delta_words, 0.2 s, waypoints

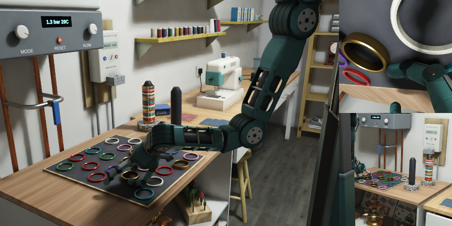R -128 508 877, -48 87 10, -2 10 -99, 95, tips 0 -81 152, -3 -1 144, -73 42 153. Base. Camera 523, 0 30 96, 100 0 0

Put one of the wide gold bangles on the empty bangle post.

R left 3 near 1 tipaway 0t500500500i500500500m500500500 B500500500
